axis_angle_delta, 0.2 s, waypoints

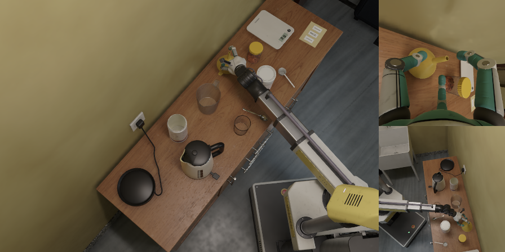R 810 369 129, 81 14 -56, 38 -87 33, 67, tips 0 -42 147, 36 21 147, -36 21 147. Camera -104 641 1721, 34 -2 -94, -10 -99 -2

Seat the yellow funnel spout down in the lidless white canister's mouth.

position: 0.2 0.0 -0.1; rotation: -0.80 0.59 -0.02 0.2; gripper: 6.7; thumb: 0.0 0.1 0.0; index: -0.1 0.0 0.0; middle: 0.1 0.0 0.0
